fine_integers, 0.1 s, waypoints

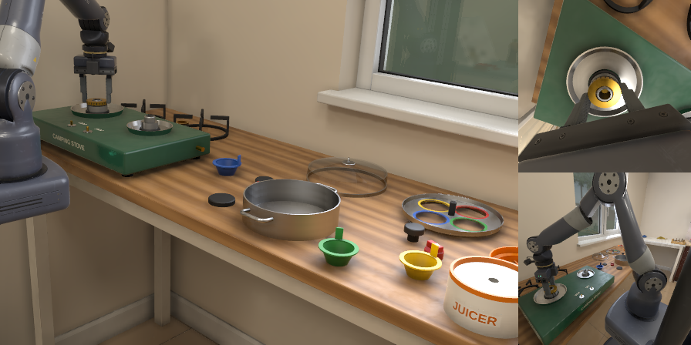R 424 279 962, 0 0 -100, 78 -63 0, 56. Base. Camera -388 -1279 1350, 65 69 -33, 74 -67 5
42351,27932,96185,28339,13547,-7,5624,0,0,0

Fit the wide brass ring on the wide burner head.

42392,27922,95809,28377,13387,-65,4508,-5,-35,-1
